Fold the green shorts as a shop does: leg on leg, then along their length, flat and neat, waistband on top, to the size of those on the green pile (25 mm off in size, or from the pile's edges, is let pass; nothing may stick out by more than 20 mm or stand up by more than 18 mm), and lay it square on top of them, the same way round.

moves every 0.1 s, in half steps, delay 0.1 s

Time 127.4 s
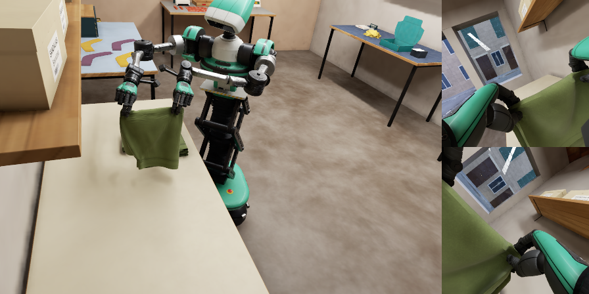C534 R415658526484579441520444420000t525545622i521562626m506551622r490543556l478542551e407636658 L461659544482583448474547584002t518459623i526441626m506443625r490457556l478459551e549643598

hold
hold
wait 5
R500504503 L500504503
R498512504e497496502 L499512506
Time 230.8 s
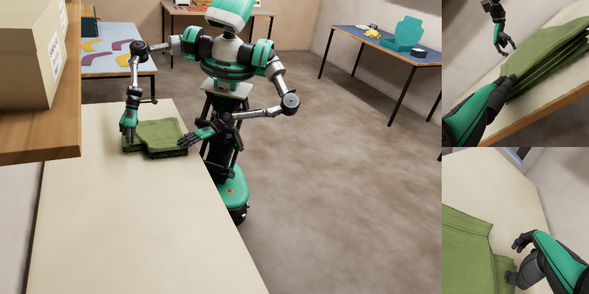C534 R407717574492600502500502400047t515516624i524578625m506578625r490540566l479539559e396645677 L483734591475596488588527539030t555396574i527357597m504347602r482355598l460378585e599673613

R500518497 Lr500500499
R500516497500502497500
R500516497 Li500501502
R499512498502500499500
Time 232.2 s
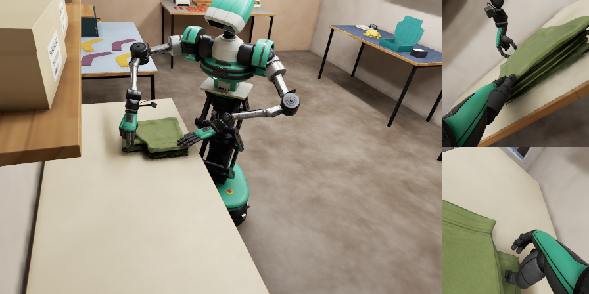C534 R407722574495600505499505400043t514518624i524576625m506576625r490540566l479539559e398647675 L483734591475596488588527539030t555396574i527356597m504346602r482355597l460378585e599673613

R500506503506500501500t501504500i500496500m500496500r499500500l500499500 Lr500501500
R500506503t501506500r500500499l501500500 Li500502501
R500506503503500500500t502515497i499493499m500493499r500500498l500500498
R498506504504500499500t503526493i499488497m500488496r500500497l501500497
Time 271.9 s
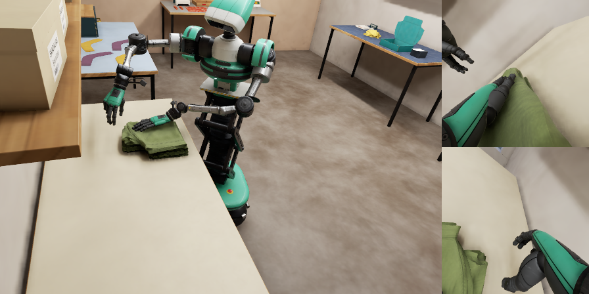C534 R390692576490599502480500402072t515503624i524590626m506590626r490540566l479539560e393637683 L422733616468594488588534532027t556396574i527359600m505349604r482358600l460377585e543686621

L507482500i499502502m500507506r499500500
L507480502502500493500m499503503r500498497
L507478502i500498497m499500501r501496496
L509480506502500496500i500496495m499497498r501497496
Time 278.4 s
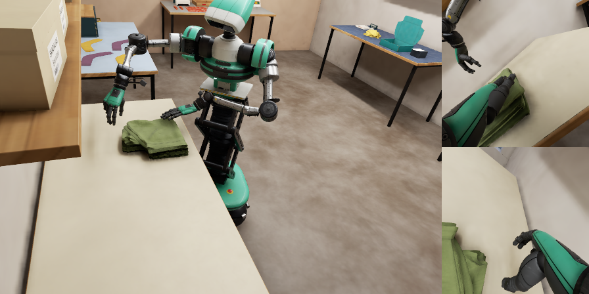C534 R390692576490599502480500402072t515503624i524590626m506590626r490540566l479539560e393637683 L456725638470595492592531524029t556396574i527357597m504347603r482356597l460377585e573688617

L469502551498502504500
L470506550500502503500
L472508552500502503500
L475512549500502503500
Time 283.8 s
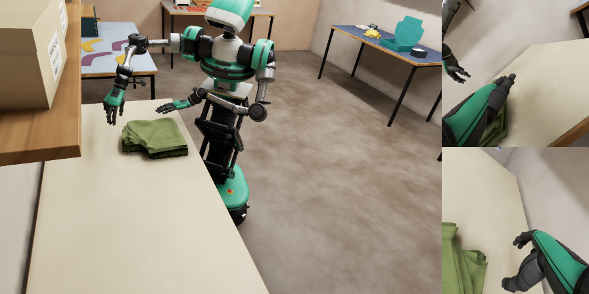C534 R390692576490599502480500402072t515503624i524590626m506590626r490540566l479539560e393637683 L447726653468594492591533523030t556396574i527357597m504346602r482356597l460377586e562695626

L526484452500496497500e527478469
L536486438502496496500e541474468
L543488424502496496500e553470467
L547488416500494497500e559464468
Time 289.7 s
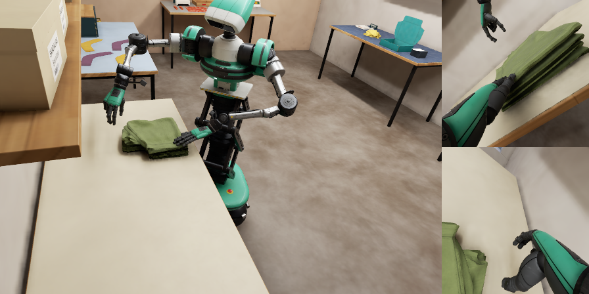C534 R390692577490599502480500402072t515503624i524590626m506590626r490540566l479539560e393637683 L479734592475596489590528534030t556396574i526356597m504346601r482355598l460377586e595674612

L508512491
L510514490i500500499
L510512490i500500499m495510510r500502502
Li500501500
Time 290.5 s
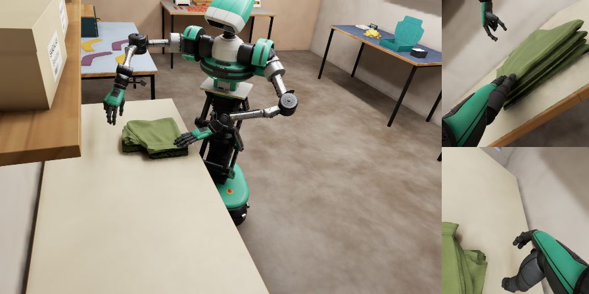C534 R390692577490599502480500402072t515503624i524590626m506590626r490540566l479539560e393637683 L479734590475596489590527534030t556396574i527356596m504346601r482355598l460377586e596673612

Lm495511511
Li500501501r499502501
hold
Lm495511511
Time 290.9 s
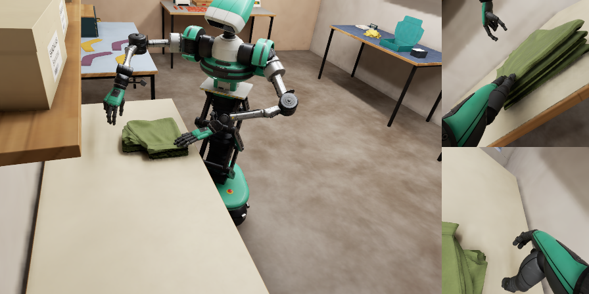C534 R390692577490599502480500402072t515503624i524590626m506590626r490540566l479539560e393637683 L480734590475596489590528534030t556396574i527356596m505346601r482356598l460377586e596673612

Li499500501m494512511
L505512496r500502502
L504512499m494512512
L504512502
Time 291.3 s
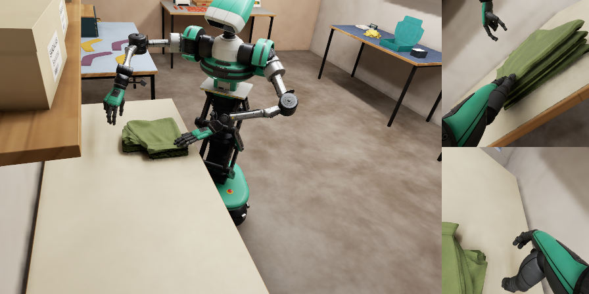C534 R390692577490599502480500402072t515503624i524590626m506590626r490540566l479539560e393637683 L479734590475596489590528534030t556396574i526356597m504346601r482356598l460377586e596673612

L502512506i500501501r501500501
L502512509
L502512509505496494500i501501500r501501502
L502512509m498512512r501501502
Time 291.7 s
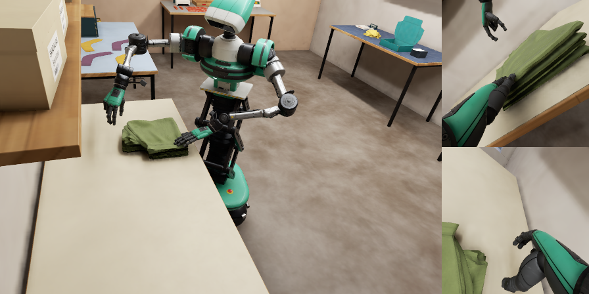C534 R390692576490599502480500402072t515503624i524590626m506590626r490540566l479539560e393637683 L479734592475596489589527535030t556396574i526357597m501346601r481355597l460377586e596674613

L502510509m500513512r502501502
L502506506m501513512
L501500504m503513512
L502494503504500495500r502501501e496486488
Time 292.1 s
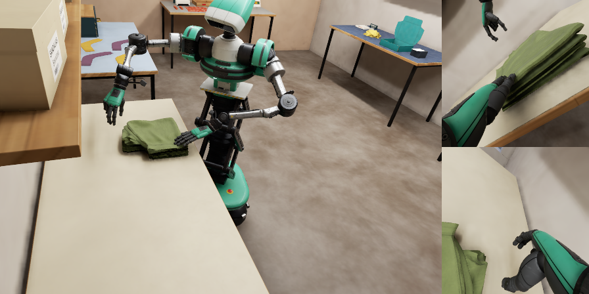C534 R390692576490599502480500402072t515503624i524590626m506590626r490540566l479539560e393637683 L479733592475596489589527537029t556396574i527357597m500348603r482356598l460377586e596675613

L502490503i500499500m504510510
L502486503m504508508r500499499
L500484503m504506506r499499498
L498482501502500499500i500500499m504503503
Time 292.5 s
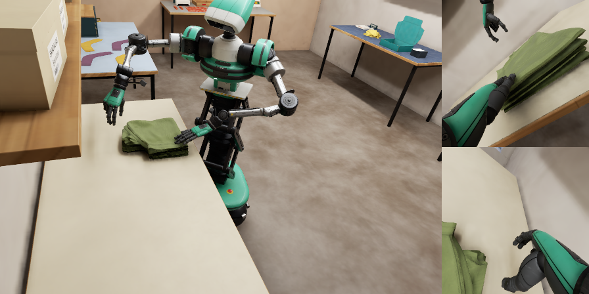C534 R390692576490599502480500402072t515503624i524590626m506590626r490540566l479539560e393637683 L479731593476597490589526537026t556396574i527356597m503354609r484355598l460377586e596673611

L496480501i500499498m503500500
L496480501500500500500i500500499m501496496
L494482502i500500501m499492492
L487486502498500501500m498492492
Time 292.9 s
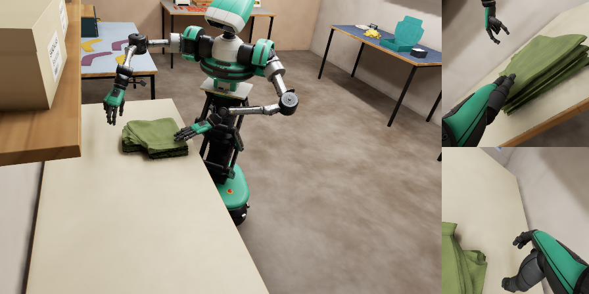C534 R390692576490599502480500402072t515503624i524590626m506590626r490540566l479539560e393637683 L478727593477597490589525537026t556396574i527356596m506355610r483356597l460377586e596671610

L475488507
L460488513500502503500i500500499
L447488516i500501500
L435490520i500500499
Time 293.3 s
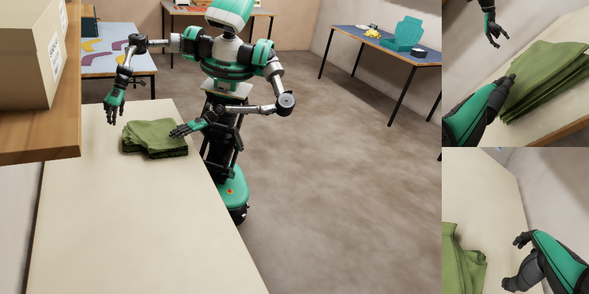C534 R390692576490599502480500402072t515503624i524590626m506590626r490540566l479539560e393637683 L473724594475596490589527536029t556396574i527356597m504347602r483355597l460377586e591672609

L429492522e433514491
L429496522498502501500
L433498521
L433500521501502502500i500500501
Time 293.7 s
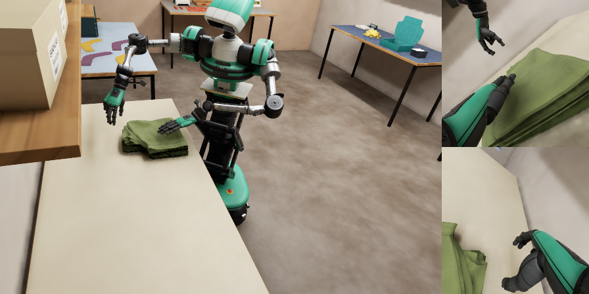C534 R390692576490599502480500402072t515503624i524590626m506590626r490540566l479539560e393637683 L456723599475596490590527535029t556396574i527357596m504347602r483355597l460377586e578676608

L429504519
L428506517498502501500
L431508518
L441510518e442502509
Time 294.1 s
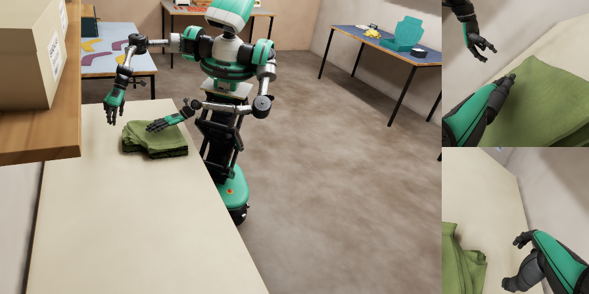C534 R390692576490599502480500402072t515503624i524590626m506590626r490540566l479539560e393637683 L441724603475596490590527534029t556396574i527356597m504347602r483355597l460377586e563679609

L453512514i500500499e452500509
L470512507e470504510
L484512505i500500499
L492514503500502500500
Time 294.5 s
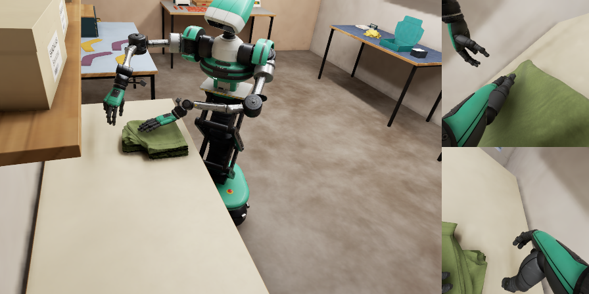C534 R390692576490599502480500402072t515503624i524590626m506590626r490540566l479539560e393637683 L432727606475596490590527534029t556396574i527357597m504347602r483355597l460377586e552679611

L496516501
L496518501
L497518502
L498518501
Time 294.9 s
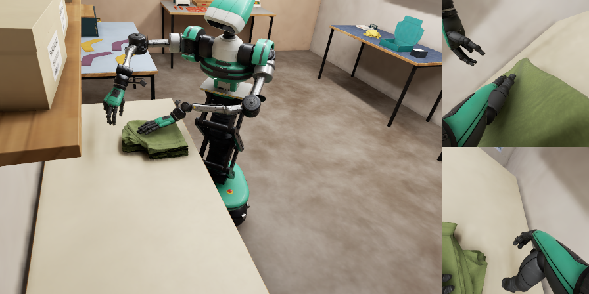C534 R390692576490599502480500402072t515503624i524590626m506590626r490540566l479539560e393637683 L431730606475596490590527533029t556396574i527357596m504347602r483355597l460377586e550680613

L498518501
L500518500
L500518500
L500520500i500500501m501502502
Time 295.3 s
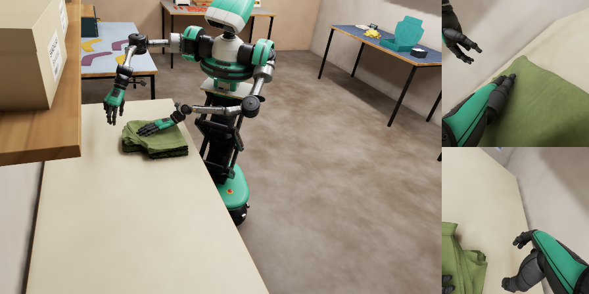C534 R390692576490599502480500402072t515503624i524590626m506590626r490540566l479539560e393637683 L430733606474596490590528533031t556396574i527356596m504345600r483355596l460377586e550682614

L500520500i500501502m501503503
L500518500m501504505r500502503
Li500503504
Lm502506507r500503504
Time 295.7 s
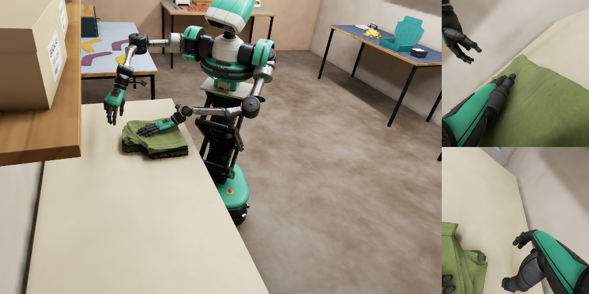C534 R390692576490599502480500402072t515503624i524590626m506590626r490540566l479539560e393637683 L430735606471595489589531533032t556396574i527354594m504343598r482353595l460377585e550683616

Li500504505m502506507r500503505
Lt500500501m502507508
Li500504504m502507508r500504505
L501514502i500504504
L501514504t501500500i500504504m502508508
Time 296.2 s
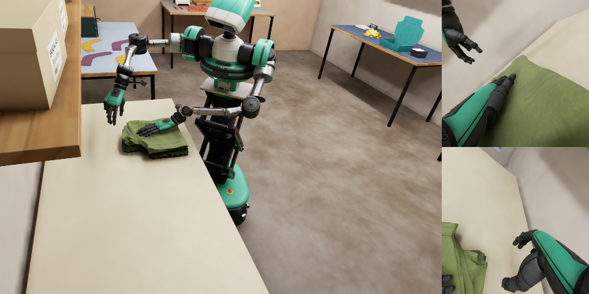C534 R390692576490599502480500402072t515503624i524590626m506590626r490540566l479539560e393637683 L430734606470595489589532533031t556396574i527356596m504345600r482354597l460377585e550684616

L499516506t500500499m503508509
L499516508t499500500m503508509r501504504
L499516508t500500501i501504505
L498516511t499500501m504509509r501504504
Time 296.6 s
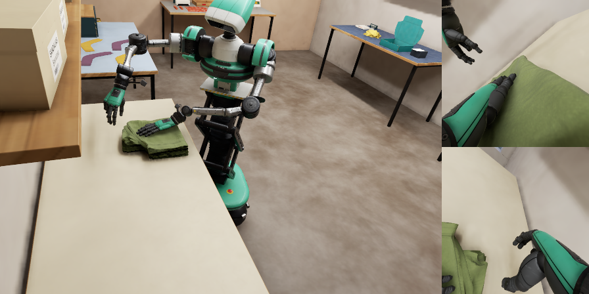C534 R390692576490599502480500402072t515503624i524590626m506590626r490540566l479539560e393637683 L430734607470595488589532534031t556396574i526356596m503345600r482355597l460377585e550684616

L498516511
L497516512i502505505m505509510r502504504
L498516514i503505504
L498516514t500500499m505509510r502504504
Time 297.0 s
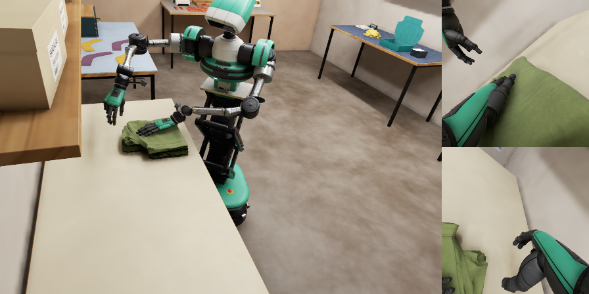C534 R390692576490599502480500402072t515503624i524590626m506590626r490540566l479539560e393637683 L429734608470595488588532534030t555396575i525356597m503346601r482355597l460377585e550684617

L498516514i504504504
L498516514m506510510
L498516514t501500500
Li504504505
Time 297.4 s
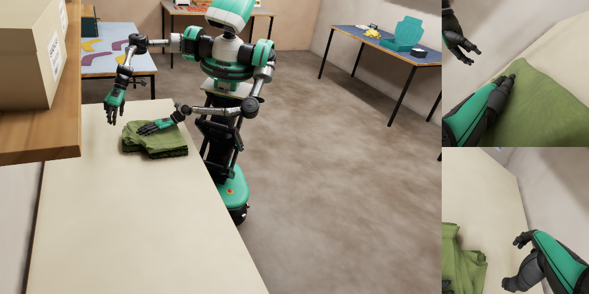C534 R390692576490599502480500402072t515503624i524590626m506590626r490540566l479539560e393637683 L429734609470595488588532535030t555396574i526357597m503346601r482355597l460377585e549685617

L500518510m507510510r502503504
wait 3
Lm507511510
Li503504504
Lr501503504
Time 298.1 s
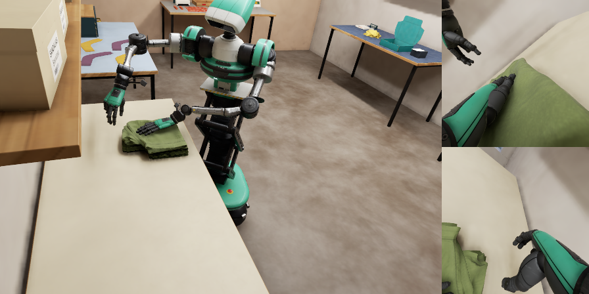C534 R390692576490599502480500402072t515503624i524590626m506590626r490540566l479539560e393637683 L429734609470595488588532535029t555396574i527357597m504346601r483355598l460377585e549685618

Lr500503504
hold
Li502503503r500503503
Lm506510511r500501501
Lr500502501
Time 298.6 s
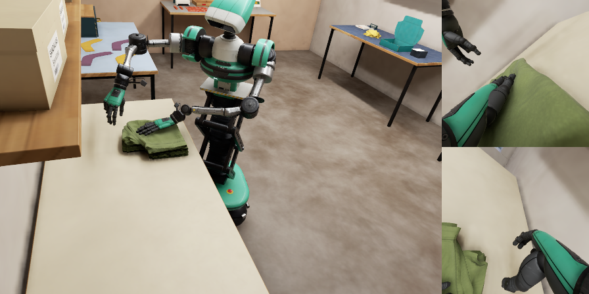C534 R390692576490599502480500402072t515503624i524590626m506590626r490540566l479539560e393637683 L429734609470595488588532534029t555396574i527357597m505347601r483355598l460377585e549685618

Lm505511511r500504503
Lr499504503
hold
Lr499503503
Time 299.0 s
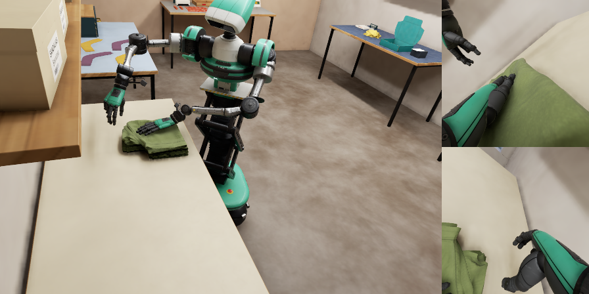C534 R390692576490599502480500402072t515503624i524590626m506590626r490540566l479539560e393637683 L428734609470595488588532534029t555396574i527357597m504346602r483356597l460377585e549685618

Lr499503504
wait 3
Lr499503503
L501516504
L502514503i501503503
L502512503m506511511r499502503
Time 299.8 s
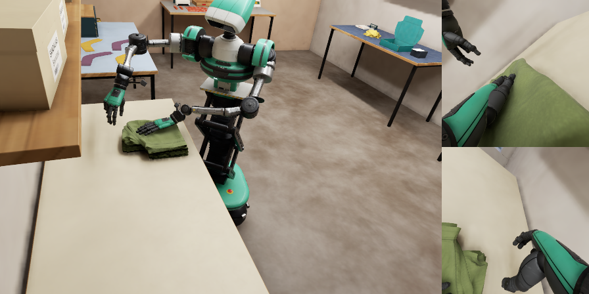C534 R390692576490599502480500402072t515503624i524590626m506590626r490540566l479539560e393637683 L428734609470595488588532534029t555396574i527357597m504347602r483356598l460377585e549685618

L503510500i501502503
L503506500
L504502499
L503498498r498501501
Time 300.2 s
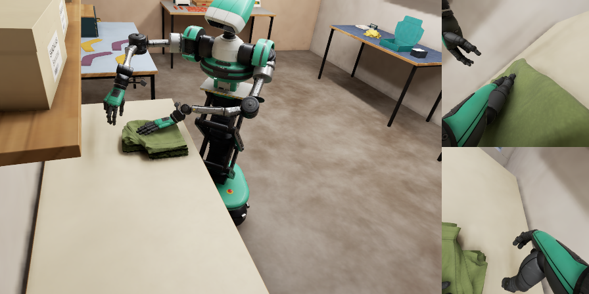C534 R390692576490599502480500402072t515503624i524590626m506590626r490540566l479539560e393637683 L429733609471595489589531534028t556396574i528357598m506348603r483356599l460377585e549684617

L503494498i500501501
L502486496504500492500m502508507
L501478494508500491500i499499499r500499499
L501470494510502490500i499498498m499505504r501498498e489464476
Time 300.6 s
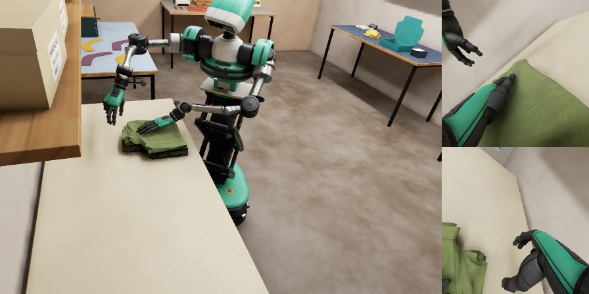C534 R390692576490599502480500402072t515503624i524590626m506590626r490540566l479539560e393637683 L429731608474596491590528534026t556396574i528359600m509352608r481357600l460377585e549682615

L500464493512502489500i499498498m498501501
L497462492513502487500i499499498m497498498r501499499
L498466494515502486500m497494494
L497472492515500486500m497493493
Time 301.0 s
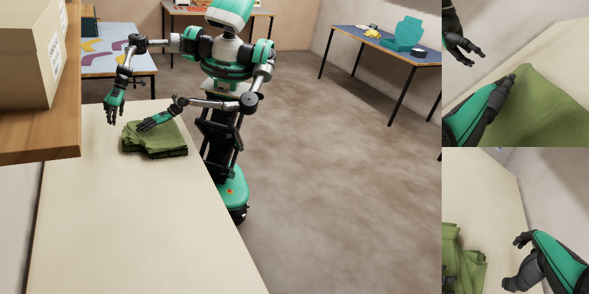C534 R390692576490599502480500402072t515503624i524590626m506590626r490540566l479539560e393637683 L429724607482598499592517535026t556396574i527357598m507354609r482355598l460377585e546675611

L493476490515500486500i500501500
L492478489518500484500i500501500m499497497
L490480487519498483500i501497496
L489484488519496485500m500499499e462466499
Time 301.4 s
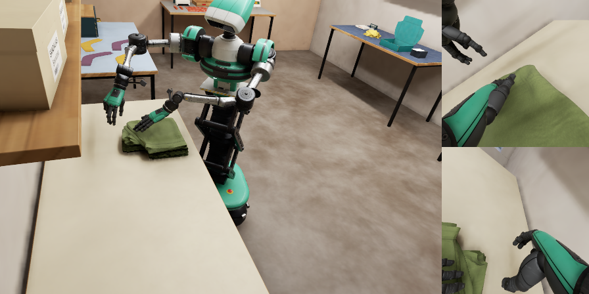C534 R390692576490599502480500402072t515503624i524590626m506590626r490540566l479539560e393637683 L429719605492599510593504536027t556396574i526361602m504348603r482355597l460377585e541669609

L490486490518496487500e463460498
L493488490513496488500e470466500
L495492494510498490500i500497496e475474504
L498498497506498495500i500501500e484484502
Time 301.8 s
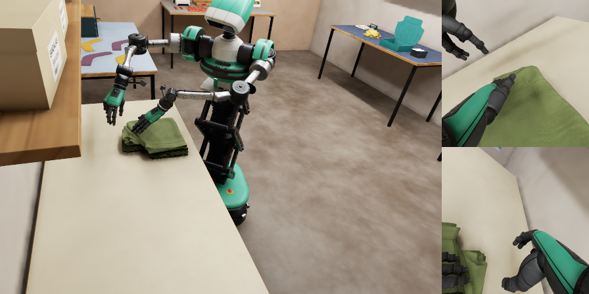C534 R390692576490599502480500402072t515503624i524590626m506590626r490540566l479539560e393637683 L427716604503597522592489538028t556396574i527359601m504347602r482355598l460377585e533662609

L498502497503500498500i500497496e491490502
L500508497503500498500e492496503
L500512500
L500514500502500499500
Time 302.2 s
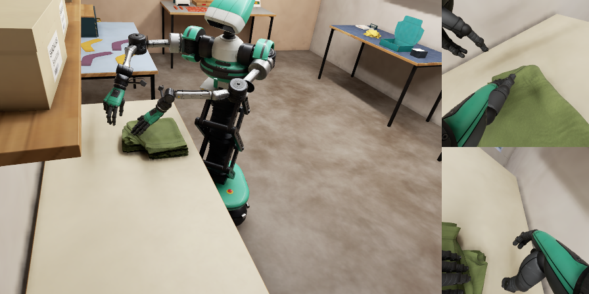C534 R390692576490599502480500402072t515503624i524590626m506590626r490540566l479539560e393637683 L427717603506596526591484537028t556396574i526360601m504347602r482355598l460377585e530659610

L500516500i500501500
L500516500i500497496
L500516500502500499500
L500516500
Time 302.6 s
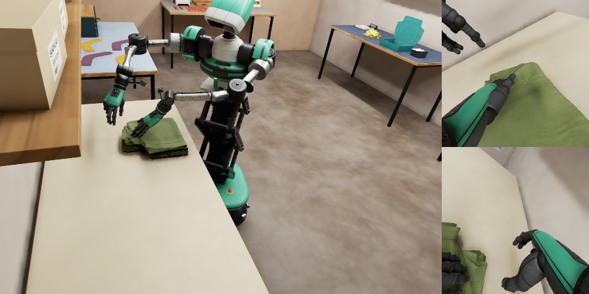C534 R390692576490599502480500402072t515503624i524590626m506590626r490540566l479539560e393637683 L426720603507596527591483537027t556396574i526361602m504347602r482355597l460377585e529661611

L500514500r500501500
L501512502
Li500501500m500501502
Li501497495m500502502r499502501
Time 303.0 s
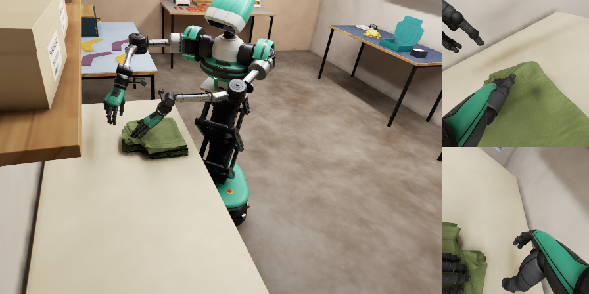C534 R390692576490599502480500402072t515503624i524590626m506590626r490540566l479539560e393637683 L426722603506596526591484538029t556396574i526359600m505345600r483354595l460377585e529662612

Li501496494m499503503r499502502
Li501495492m499503503
Li500496493m499503504r499502503
L503506500i500499496
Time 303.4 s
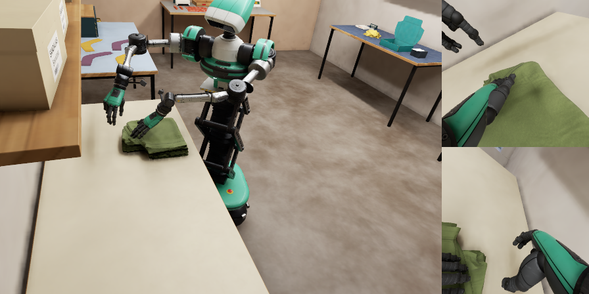C534 R390692576490599502480500402072t515503624i524590626m506590626r490540566l479539560e393637683 L426722603505596526591485537030t556396574i527358599m505345600r483354595l460377585e529662612

Li500500498m499504505r499503504
Li500500499r499503504
Li500499500m499505505r499503504
Lr499503504
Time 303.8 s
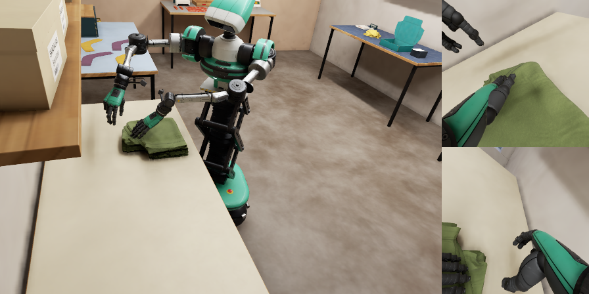C534 R390692576490599502480500402072t515503624i524590626m506590626r490540566l479539560e393637683 L426722603505596526591485537030t556396574i527357596m504345601r482354596l460377585e529662612

Lr499503504
L502508503
L504508505m499504505
L502508506r499503503
L502508506m500505505
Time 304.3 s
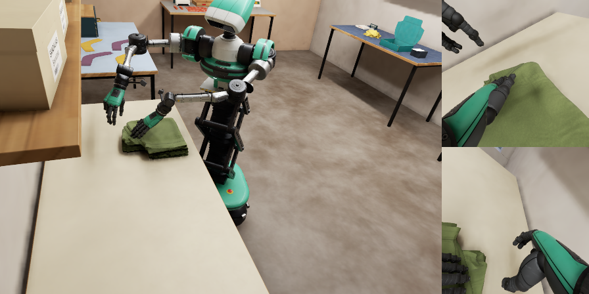C534 R390692576490599502480500402072t515503624i524590626m506590626r490540566l479539560e393637683 L426722603505596526591485538030t556396574i527356597m504346601r482355597l460377585e529662612

L502508509r500504503
L502510509504500495500m501505505
L501508512r501504504
L501508512m501505506r502504504
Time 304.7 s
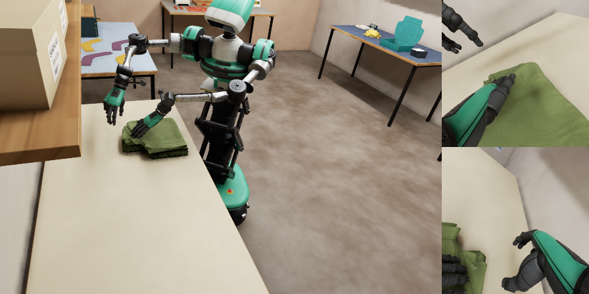C534 R390692576490599502480500402072t515503624i524590626m506590626r490540566l479539560e393637683 L426722603505596526591485538030t556396574i527356597m503346601r481355596l460377585e529662612

L501508512m502505506
L501508512r502504505
L501508512m503505506
L501508512r502503505
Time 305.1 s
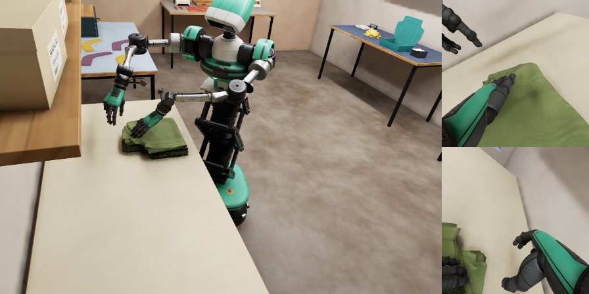C534 R390692576490599502480500402072t515503624i524590626m506590626r490540566l479539560e393637683 L425722604504596526591485539030t556396574i527356597m503346601r481355597l460377585e529662612

Lm503506507r503504505
L502510509m504506507
hold
hold
hold
